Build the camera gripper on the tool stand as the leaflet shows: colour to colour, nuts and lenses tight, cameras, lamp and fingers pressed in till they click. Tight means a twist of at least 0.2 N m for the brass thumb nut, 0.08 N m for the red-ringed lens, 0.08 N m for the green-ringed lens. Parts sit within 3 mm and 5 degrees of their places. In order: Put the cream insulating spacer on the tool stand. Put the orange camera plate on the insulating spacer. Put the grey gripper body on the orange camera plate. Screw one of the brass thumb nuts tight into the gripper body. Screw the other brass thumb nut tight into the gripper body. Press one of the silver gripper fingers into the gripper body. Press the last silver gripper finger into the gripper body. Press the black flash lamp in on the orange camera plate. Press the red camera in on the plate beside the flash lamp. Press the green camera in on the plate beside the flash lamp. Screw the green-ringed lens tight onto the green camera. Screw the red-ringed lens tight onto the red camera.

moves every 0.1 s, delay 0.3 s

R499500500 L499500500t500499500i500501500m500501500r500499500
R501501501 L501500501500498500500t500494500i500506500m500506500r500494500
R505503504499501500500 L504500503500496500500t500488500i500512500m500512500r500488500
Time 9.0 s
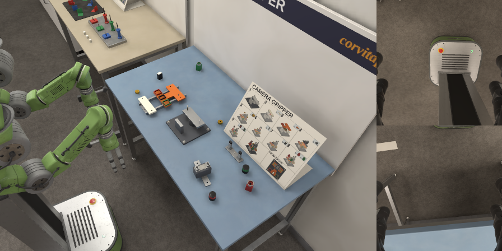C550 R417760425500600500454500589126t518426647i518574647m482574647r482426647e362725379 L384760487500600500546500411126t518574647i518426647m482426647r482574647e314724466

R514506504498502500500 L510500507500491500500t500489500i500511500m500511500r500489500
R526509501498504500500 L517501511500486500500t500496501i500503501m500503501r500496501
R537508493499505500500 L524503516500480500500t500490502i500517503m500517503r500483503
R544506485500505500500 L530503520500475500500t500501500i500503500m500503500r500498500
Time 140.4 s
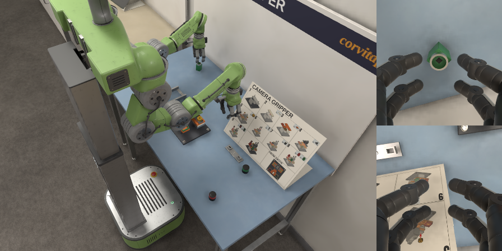C550 R548759484500600500455500589022t518481647i518519646m482519646r482481646e485719444 L514772610502600501480500598040t519528646i518472647m482472646r482528646e457720557

L499508499501498496500
L499505499
hold
hold
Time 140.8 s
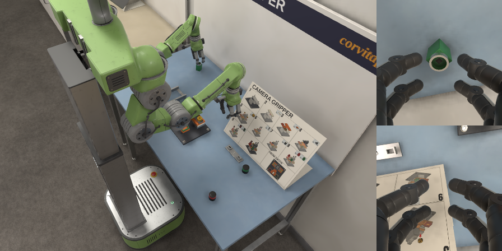C550 R547759484500600500455500589022t518481647i518519646m482519646r482481646e485719444 L513775610514599504473500596040t519528646i518472647m482472646r482528646e451727554

hold
L499506499t500498500i500503500m500502500r500498500
L500513499t500496500i500505500m500504500r500495500
L500517499t500496500i500505500m500504500
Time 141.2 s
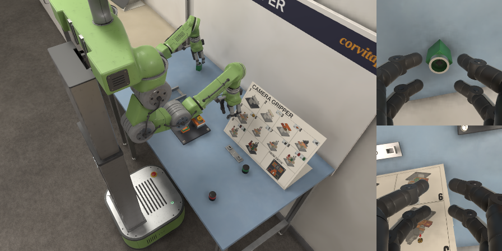C550 R548759484500600500455500589022t518481647i518519646m482519646r482481646e485719444 L513776610514599504472500596040t519528646i518472647m482472646r482528646e451728554

L501516500t500496500i500505500m500504500r500495500
L500513499t500496500i500505500m500504500r500495500
L500508499t500496500i500505500m500504500r500495500
Lt500496500i500505500m500504500r500495500
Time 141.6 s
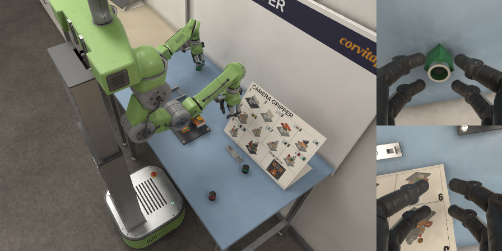C550 R547759484500600500455500589022t518481647i518519646m482519646r482481646e485719444 L514781610514599504473500596031t519524646i518477647m482476646r482523646e451729553

L499500499t500496500i500505500m500504500r500495500
Lt500496500i500505500m500504500r500495500
Lt500496500i500505500m500504500r500495500
Lt500496500i500505500m500504500r500495500
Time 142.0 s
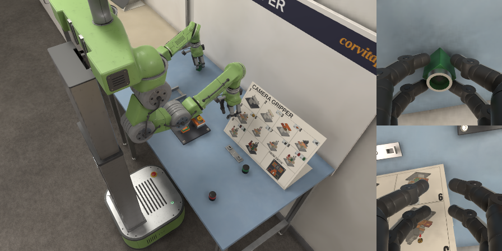C550 R547759484500600500455500589022t518481647i518519646m482519646r482481646e485719444 L514785610514599504473500596020t519519646i518483647m482480646r482518646e451730553

Lt500496500i500506500m500504500r500495500
Lt500496500i500506500m500504500r500495500
Lt500496500i500500499m500504500r500500499
Lt500501500m500505500r500501499
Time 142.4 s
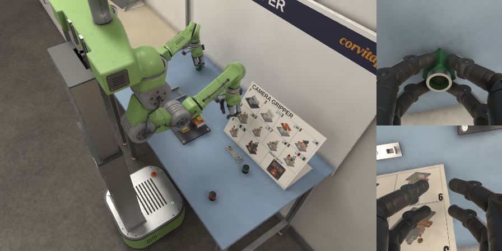C550 R547759484500600500455500589022t518481647i518519646m482519646r482481646e485719444 L514785610514599504473500596010t519514646i518488647m482485646r482513647e450730553

Lt500492496i500516492m500513494r500484493
Lt500482491i500531484m500525486r500470484
Lt500481490i500530484m500526485r500469483
L499498499t500483492i500527486m500523488r500473486
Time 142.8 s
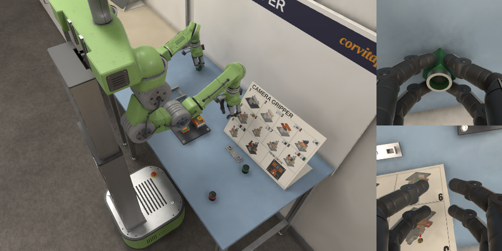C550 R547759484500600500455500589022t518481647i518519646m482519646r482481646e485719444 L514785610514599504473500596007t519512646i518489647m482488647r482513647e450730553

L499494499
L499488498500499500500t499484492i500527485
L497479496499496500500
L493472493498492499500
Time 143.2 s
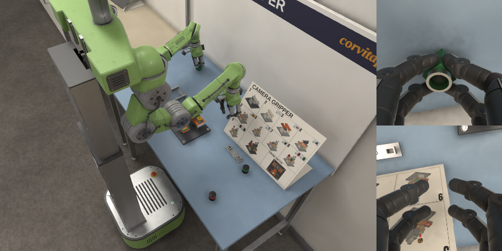C550 R547759484500600500455500589022t518481647i518519646m482519646r482481646e485719444 L514784610514599504473500596002t519509645i518492646m482490645r482509646e450730553

L490465491498487499500t499482490i500530482m500526485r500471483
L487462488498484500500t499479488i500533479m500529482r500468480
L487462487497483500500t499477486i500536475m500532479r500465477
L487464487497483500500i500536476r500465478
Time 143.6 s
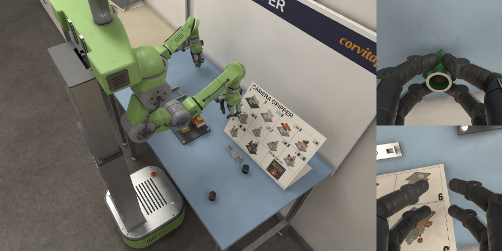C550 R547759484500600500455500589022t518481647i518519646m482519646r482481646e485719444 L511773608515599504462502592001t519509645i518492646m482490645r482509646e449729552

L487464488497482500500t499478487
L487464488496482500500
L488467488496484500500
L489472489497486500500
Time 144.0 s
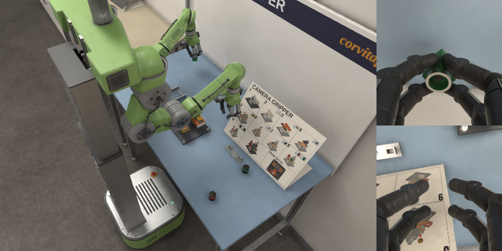C550 R547759484500600500455500589022t518481647i518519646m482519646r482481646e485719444 L506757603515599505440505580001t519509645i518492646m482490645r482509645e447727550

L492479492498490500500
L495487495499494500500
L497494498
hold
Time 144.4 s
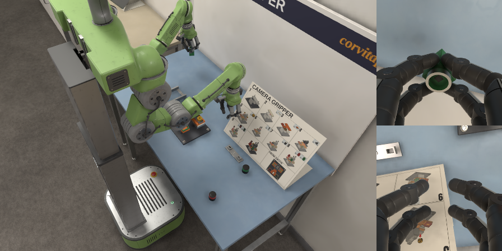C550 R547759484500600500455500589022t518481647i518519646m482519646r482481646e485719444 L502746599515599504425509565001t519509645i518492646m482490645r482509645e445721548

L499499499
hold
hold
B496496500
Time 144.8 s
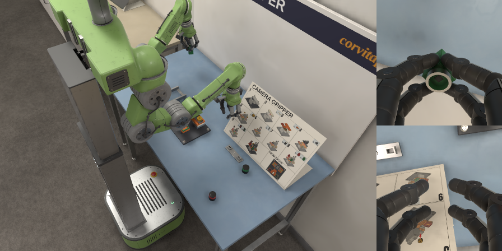C550 R547759484500600500455500589022t518481647i518519646m482519646r482481646e485719444 L501745598515599504423509564001t519509645i518492646m482490645r482509645e445720548

B490490500
B482482500
B475475500
B469468500
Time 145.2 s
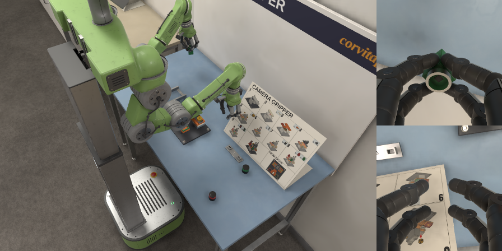C550 R547759483500600499455501589022t518481647i518519646m482519646r482481646e485719443 L501745598515599504423509564001t519509645i518492646m482490645r482509645e444720547

B464463499
B459459499
Lr501466479 B456455500
B453452500
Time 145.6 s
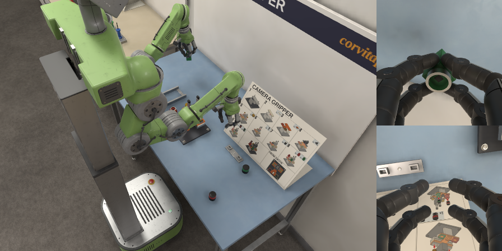C550 R544759467500600499455501589022t518481647i518519646m482519646r482481646e482719429 L498744581515599504423509564001t519509645i518492646m482490645r482509645e441720533

B452451500
B452452500
B453453500
B455455499
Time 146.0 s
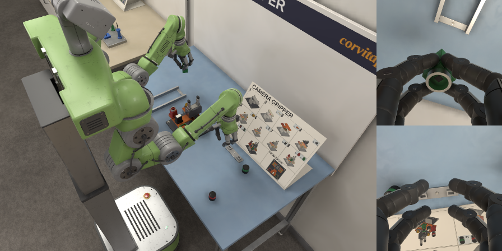C550 R538759440500600499455501589022t518481647i518519646m482519646r482481646e477719403 L492745554515599504424509564001t519509645i518492646m482490645r482509645e436720507

B458458499
B462462500
B468467500
B474473500
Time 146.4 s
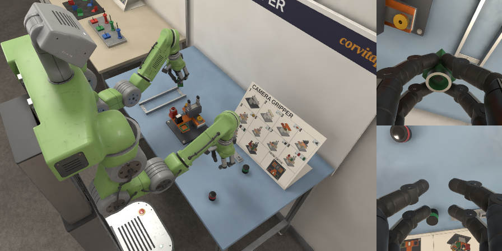C550 R532759411500600500456500590022t518481647i518519646m482519646r482481646e471719375 L487744526515599504424509564001t519509645i518492646m482490645r482509645e431720479

B481481500
B488488500
hold
hold
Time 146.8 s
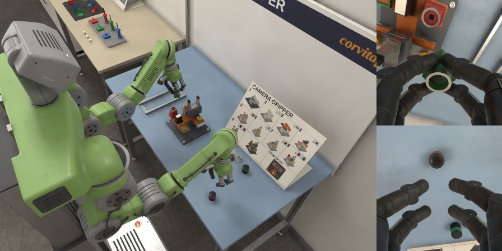C550 R529759393500600500455500590022t518481647i518519646m482519646r482481646e467719355 L483744507515599505424508564001t519509645i518492646m482490645r482509645e427720459

hold
hold
hold
Li501536475m501533479r501467480
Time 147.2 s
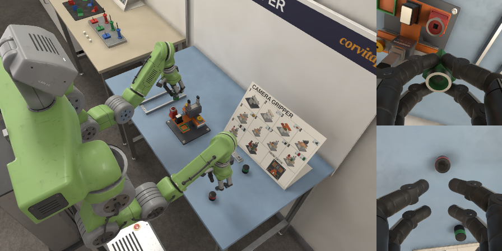C550 R528759391500600500455500590022t518481647i518519646m482519646r482481646e466719351 L482744505515599504424509564001t519509645i518492646m482490645r482509645e426720455

hold
hold
hold
hold
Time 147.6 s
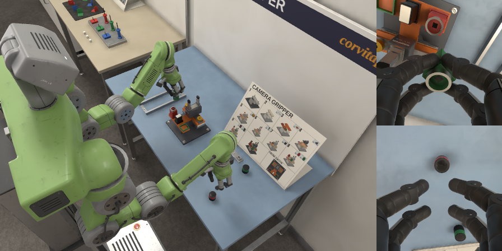C550 R528759391500600500456500590022t518481647i518519646m482519646r482481646e466719351 L482744505515599504424509564001t519509645i518492646m482490645r482509645e425720455

R502500501500503500500t500497500i500503500m500503500r500497500 L500498496500498500500
R505501503500506500500t500492500i500509500m500509500r500491500 L502496490500496501500
R510504507500512500500t500487500i500514500m500514500r500486500 L504495482501492502500
R515506511500518500500t500484500i500517500m500517500r500483500 L507495474501489502500
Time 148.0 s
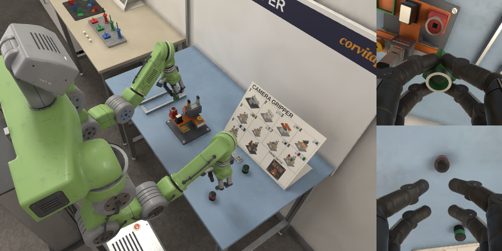C550 R528759391500600500456501590022t518481647i518519646m482519646r482481646e466719351 L482745505515599504423509564001t519509645i518492646m482490645r482509645e426720455

R521508515501523499500t500487500i500514500m500514500r500486500 L510496469501486502500
R525509518501527499500m500509500 L512499466501484502500
R526509520501529499500 L512504465501484502500
R526509520501530499500 L511509465502484502500e501499481
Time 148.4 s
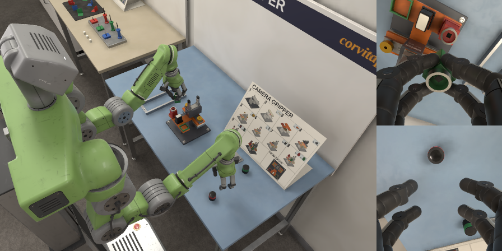C550 R534761395500600499476501597053t518465647i518534647m482534647r482466646e471720355 L485743497512599507415506553001t519509645i518492646m482490645r482509645e426718450

R527509519500530499500 L510519467502485502500
R526509520501531499500e516501511 L508527470501486502500e500511485
R527509520501531499500 L506530478500490501500i501536475m501533479r501467480
R526509520501530499500 L503529487500494500500i501536475m501533479r501467480
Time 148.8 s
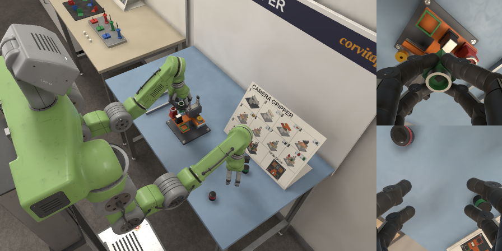C550 R547766405499600499524501597064t518460647i518540646m482540647r482460646e485723364 L491747481505599513404501529001t519509645i518492646m482490645r482509645e426719440

R527509521501530499500 L501522494500497500500i501536475m501533479r501467480
R525511520501528499500 L499513498i501536475m501533479r501467480
R521511517501525498500 L499505500i501536475m501533479r501467480e497499499
R516512512501520498500 Li501536475m501533479r501467480
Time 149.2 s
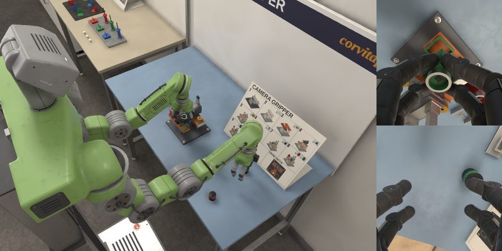C550 R557770413499600499559501580064t518460647i518540646m482540647r482460646e493721370 L493759475503599513402500519001t519509645i518492646m482490645r482509645e426725437

R509511507501512498500 L498499499i501536475m501533479r501467480
R504509503501505499500 Li501536475m501533479r501467480
Li501536475m501533479r501467480
Li501537475m501533479r501467480
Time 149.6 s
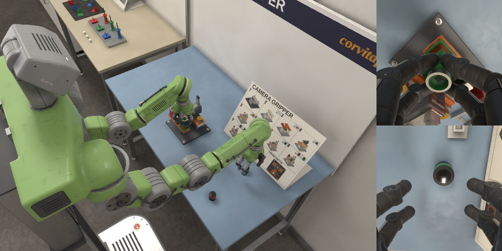C550 R566776420499600499583501556064t518460647i518540646m482540647r482460646e501717376 L493761475503599513402500519001t519509645i518492646m482490645r482509645e425726436

R499500499 Li501537475m501533479r501467481
Li501537475m501533479r502467481
Li501536475m501533479r502467480
L498500499498498497500i501536475m502532479r502467480
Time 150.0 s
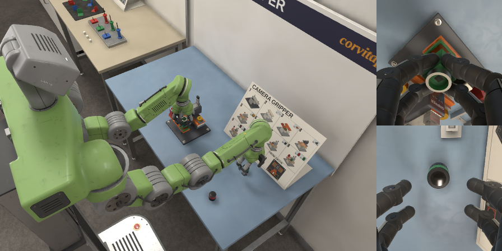C550 R566778420499600500584501554064t518460647i518540646m482540647r482460646e502716377 L493761475503599513402500519001t519509645i518492646m482490645r482509645e425726436

L498501499496496495500i501536475m502532479r502467480
L498501499496497496500i502536475m502533479r502467480
L498500500i502536475m502533479r502467480
L499502500i502536475m502533479r502467480
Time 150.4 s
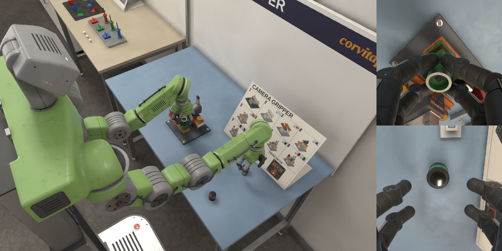C550 R567778420500600500584500554064t518460647i518540646m482540647r482460646e502716377 L493762474505599511401503517001t519509645i518492646m482490645r482509646e424726436

L499504499i502536475m502533479r502467480
L499505499i502536475m502533479r502467480
L499505499i502536475m502533479r502467480
L499504500i502536475m502533479r502467480
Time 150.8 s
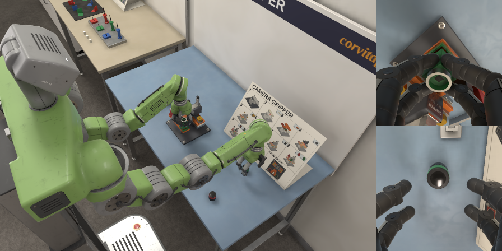C550 R566778420500600500584500554064t518460647i518540646m482540647r482460646e502716377 L493763474507599509401506515001t519509645i518492646m482490645r482509646e423728437

L499504500t498477487i502536475m502533479r502467480
R498499499 L499505499i502536475m502533479r502467480
L499507499i502536475m502533478r502467480
L499509499i502536475m502533479r502467481
